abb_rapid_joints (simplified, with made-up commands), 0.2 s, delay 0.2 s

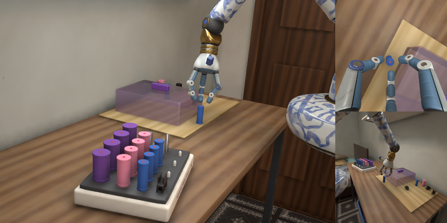R joints 3 41 -3 101 28 48 -25, 515 35 98, -7 33 -94, 100 -3 -8, 38, tips 0 -27 147, 24 14 146, -23 13 146. Torso joints 544. Base. Camera 36 1164 445, 45 -84 -31, -87 -49 6
MoveAbsJ [3.5,40.7,-3.1,101.2,28.5,48.2,-24.7], v10, fine, tool0;
g_MoveTo 38.4;
Set_thumb [0.0,-27.2,146.8];
Set_index [24.0,13.5,146.3];
Set_middle [-23.3,13.5,146.4];
Set_torso [544.1];
Set_base [0.0,0.0,0.0];

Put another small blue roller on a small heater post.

MoveAbsJ [4.4,45.2,-1.9,100.9,29.4,44.4,-27.1], v100, fine, tool0;
g_MoveTo 25.8;
Set_thumb [0.0,-18.8,146.8];
Set_index [17.8,10.4,146.3];
Set_middle [-17.1,10.3,146.4];
Set_base [0.2,0.1,0.0];
